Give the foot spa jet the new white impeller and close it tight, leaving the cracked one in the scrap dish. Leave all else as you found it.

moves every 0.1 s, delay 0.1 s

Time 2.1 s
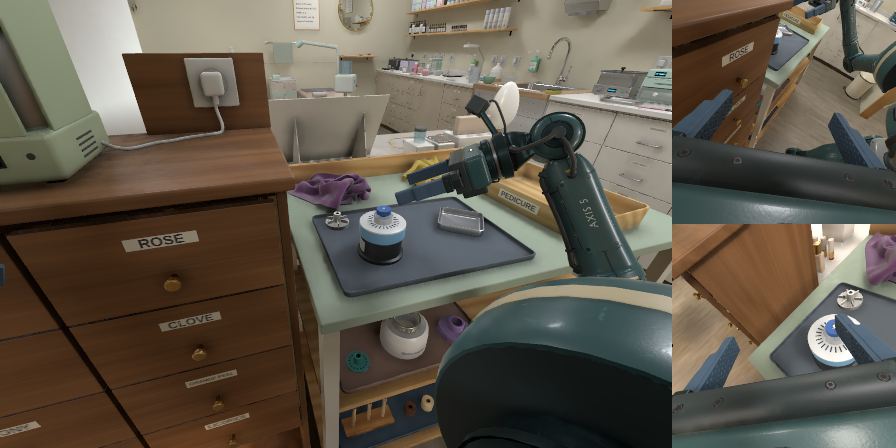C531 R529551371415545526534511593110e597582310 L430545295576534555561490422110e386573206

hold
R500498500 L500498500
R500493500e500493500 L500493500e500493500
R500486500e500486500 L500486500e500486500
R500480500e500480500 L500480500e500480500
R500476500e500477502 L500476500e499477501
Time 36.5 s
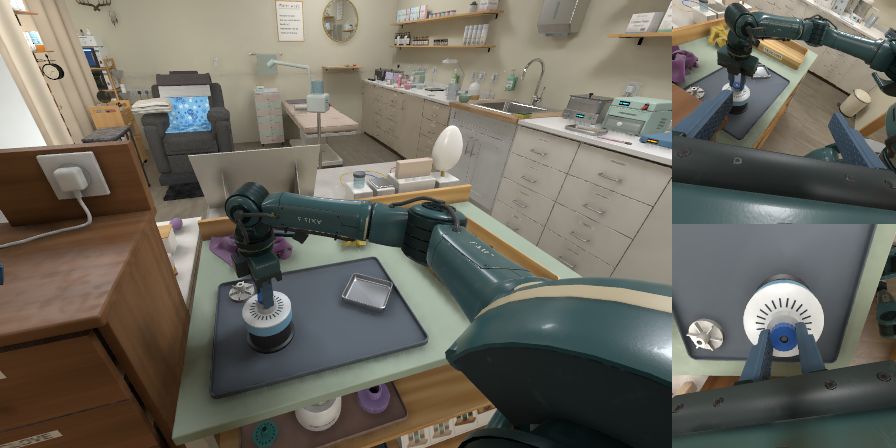C531 R464610361500600500561500421027e538560347 L430545295576534555561490422110e386573206

R500500500499442501500
R500500500499442501500
R500500500499442501500
R500500500499442500500
R500500500499442500500
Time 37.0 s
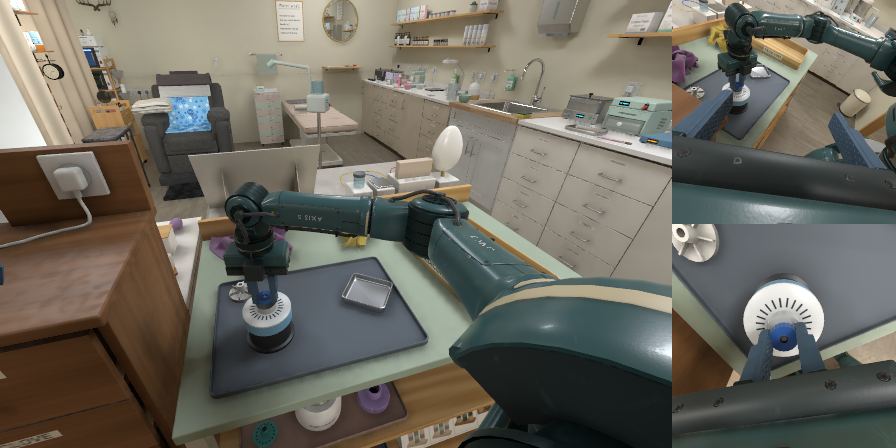C531 R464610362500600500599500513027e538557348 L430545295576534555561490422110e386573206

R500500500499442501500
R500500500499442501500
R500500500499442500500
R500500500499442500500
R500500500499443500500
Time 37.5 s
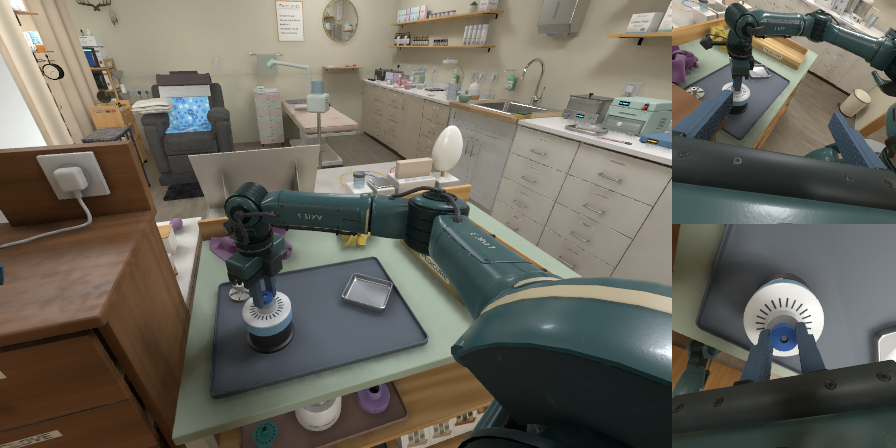C531 R464610362500600501538499592027e538556348 L430545295576534555561490422110e386573206

R500500500499442500500
R500500500499442500500
R500500500498442500500
R500500500498442500500
R500500500499442500500
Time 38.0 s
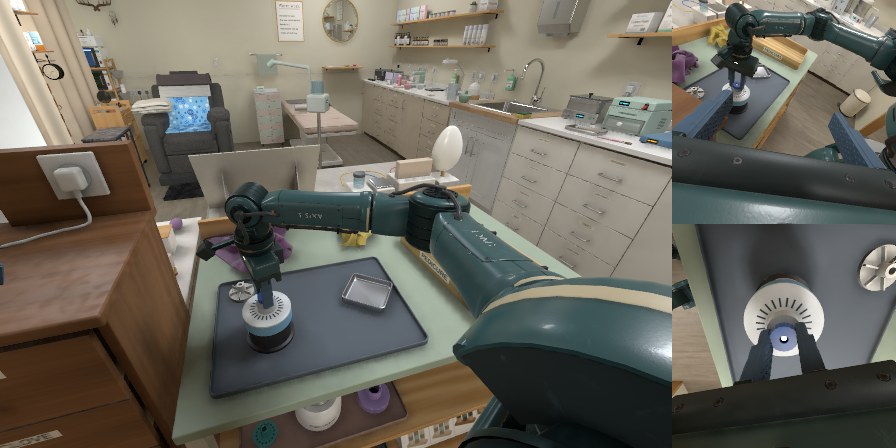C531 R464610362500600501440499580027e538554348 L430545295576534555561490422110e386573206

R500500500499442500500
R500500500499443500500
R500500500499442500500
R500500500499442500500e498494501
R500500500499442500500
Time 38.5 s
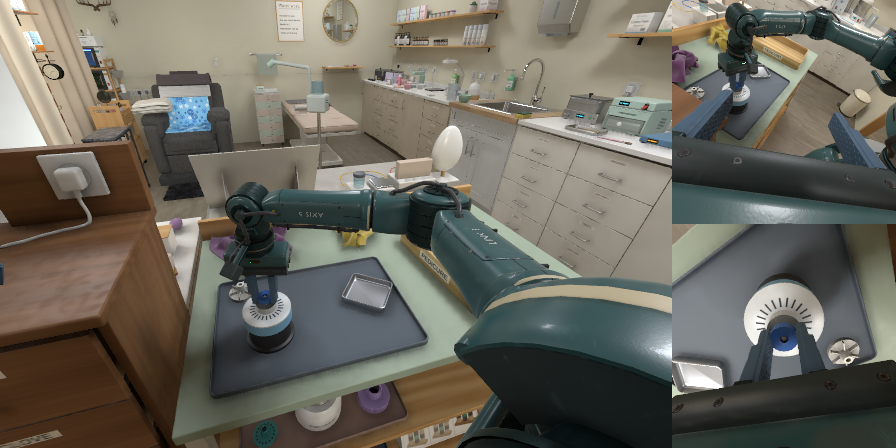C531 R464609361499600501401500488027e539553348 L430545295576534555561490422110e386573206

R500500500499442500500
R500500500499446500500
R500500500499465500500
hold
hold
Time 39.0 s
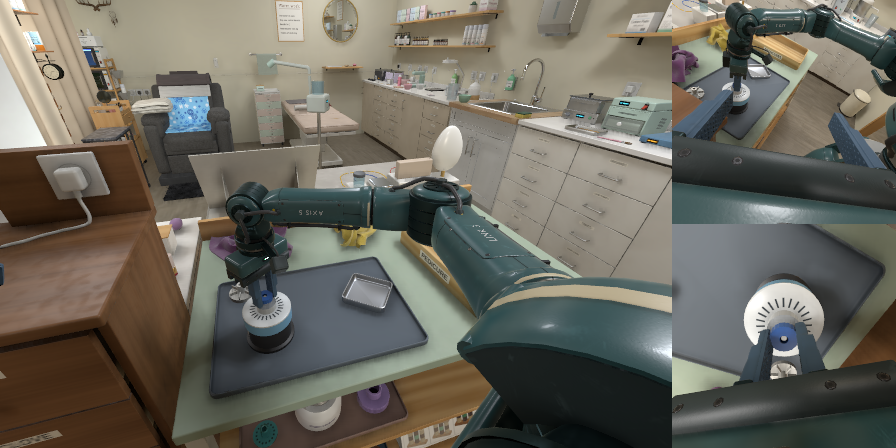C531 R464609361499600500442500419027e539552349 L430545295576534555561490422110e386573206

hold
R500500500500500499512
hold
hold
R500500500499500500500
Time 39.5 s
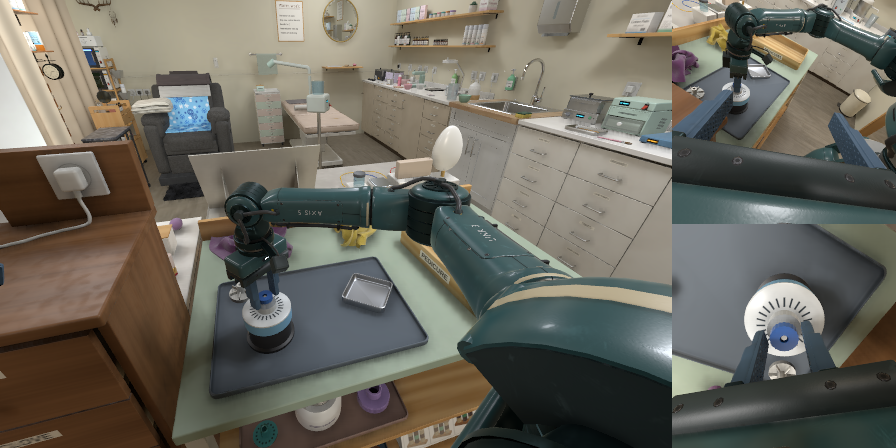C531 R464609362500600501442501419039e538552349 L430545295576534555561490422110e386573206

R500500500499512500500
R500500500500535500500
R499500500501551500500
R500500500501557500500
R500500500500558500500
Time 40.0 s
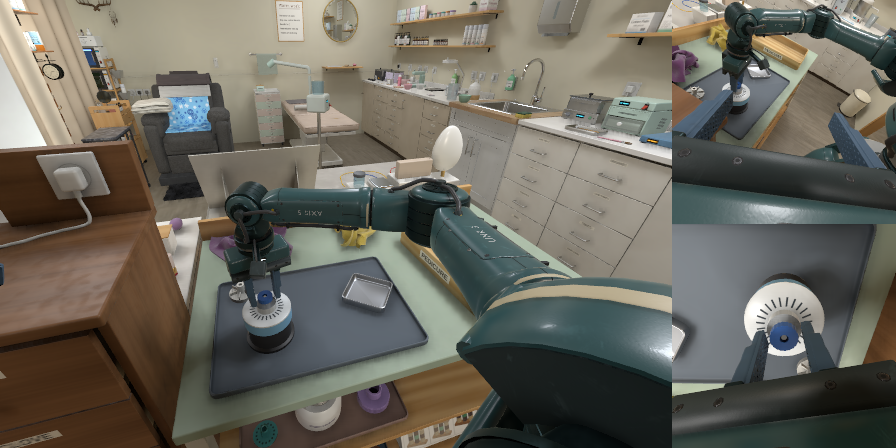C531 R464609362500600500409500458039e538552348 L430545295576534555561490422110e386573206

R500500500500558500500
R500500500500558500500
R500500500500558500500
R500500500500558499500
R500500500500557499500
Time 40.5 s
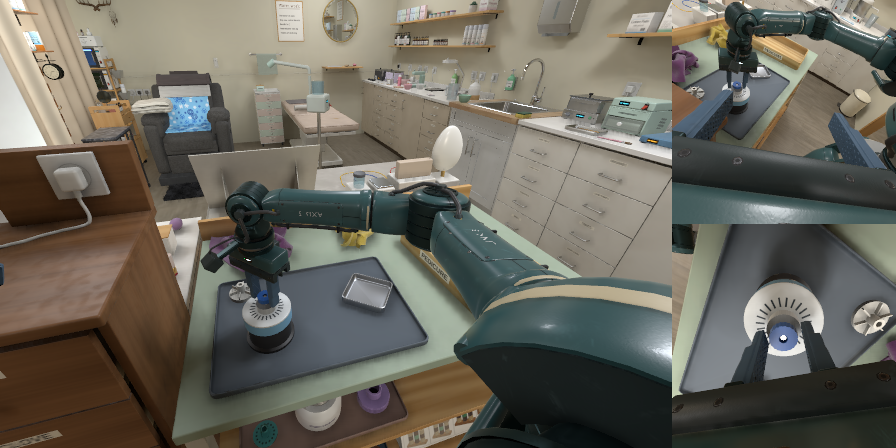C531 R464609362500600500419500558039e538554348 L430545295576534555561490422110e386573206

R500500500501557500500e501500500
R500500500501558500500
R500500500500558500500
R500500500500558500500
R500500500500558499500
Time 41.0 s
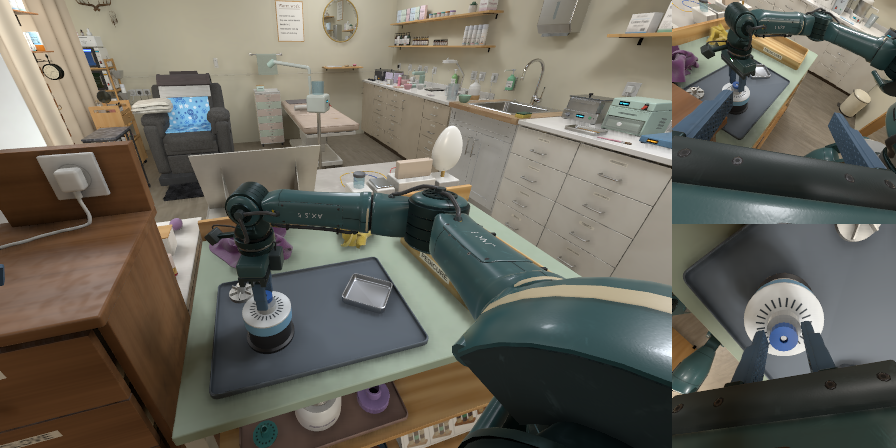C531 R464610362500600500509500600039e538555348 L430545295576534555561490422110e386573206

R500500500500558499500
R500500500500557500500
R501500500501557500500
R501500500501558499500
R500500500500558499500
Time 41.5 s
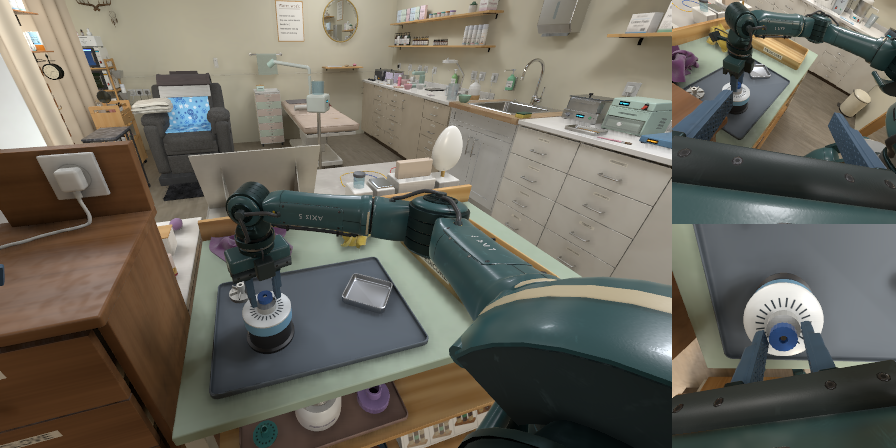C531 R464610362500600500590500543039e538557348 L430545295576534555561490422110e386573206

R499500500500558500500e499500500
R500500500500558500500
R500500500500558499500
R501501500500557499500
R500500500501557499500
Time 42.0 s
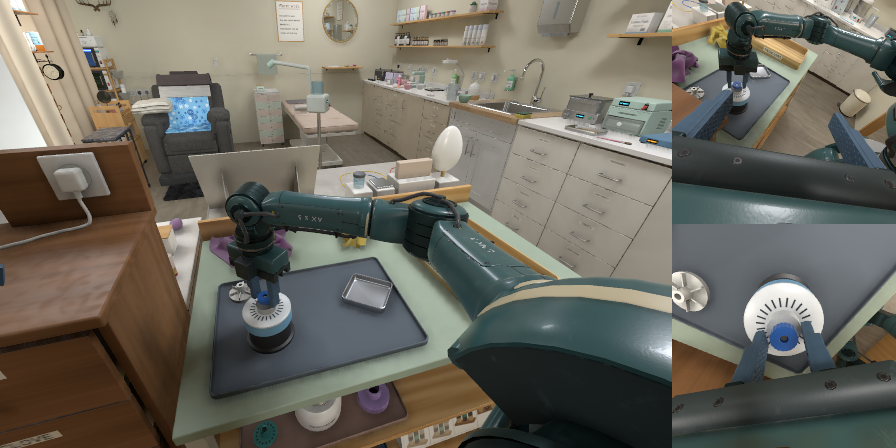C531 R464610361500600500582500443039e538558348 L430545295576534555561490422110e386573206

R500500500501558500500
R500500499500546500500
R500500500500523500500
hold
R500500500500500500500
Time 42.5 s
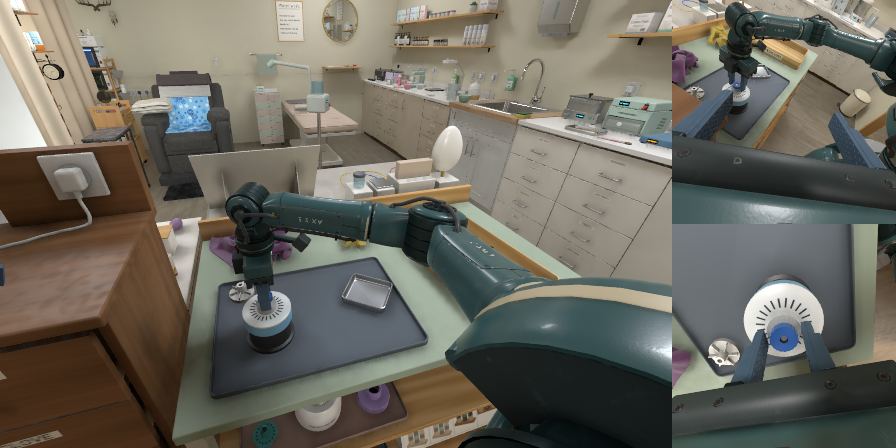C531 R464610361500600500524500403039e538560347 L430545295576534555561490422110e386573206

R500500500500500500461
hold
hold
hold
hold
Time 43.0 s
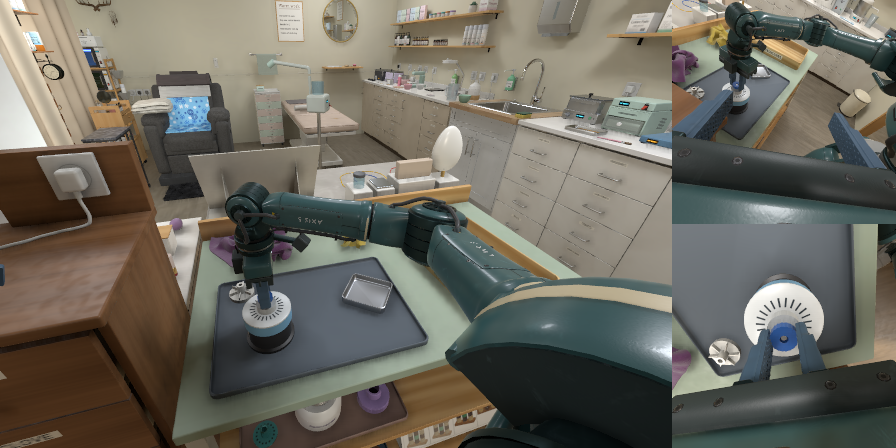C531 R464610361500600500524500403027e538560347 L430545295576534555561490422110e386573206

hold
R500500500500479500500
R500500500499457500500
R500500500499447500500
R500500500499447500500
R500499500499447500500
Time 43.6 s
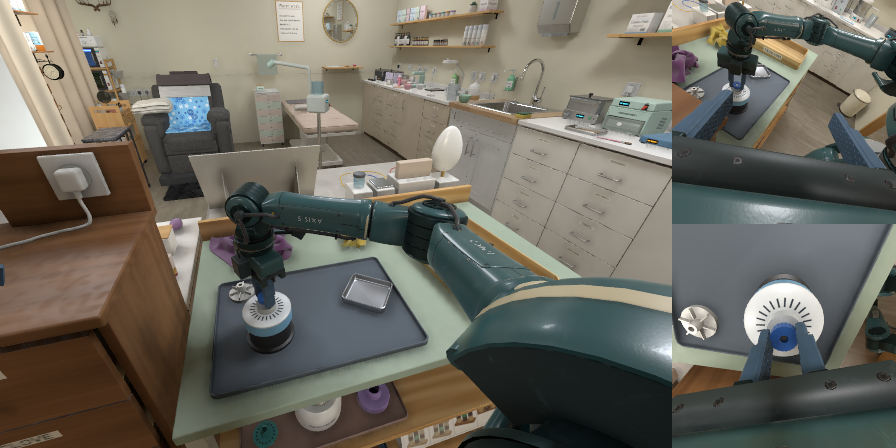C531 R464610362500600500573500432027e538559347 L430545295576534555561490422110e386573206

R500499500499447500500
R500499500499447500500
R500499500499447500500
R500499500499447500500
R500499500499447500500
